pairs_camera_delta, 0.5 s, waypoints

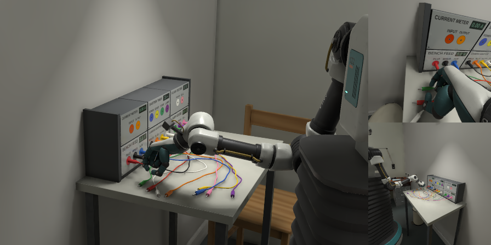R -104 156 1416, -40 91 5, -60 -30 74, 7, tips 18 31 106, 18 63 108, 7 43 74, -10 40 66, -22 39 59. Base. Camera 621, 2 -95 -30

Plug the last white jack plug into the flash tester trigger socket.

position x=+18 y=+2 z=-22 rotation rx=+3.5 ry=-32.3 rz=-12.0 grip=-1 thumb thumb_x=+0 thumb_y=+0 thumb_z=+0 index index_x=+0 index_y=+0 index_z=+0 middle middle_x=+0 middle_y=+0 middle_z=+0 ring ring_x=+0 ring_y=+0 ring_z=+0 little little_x=+0 little_y=+0 little_z=+0 | base forward=+0 left=+0 turn_left=+0.0
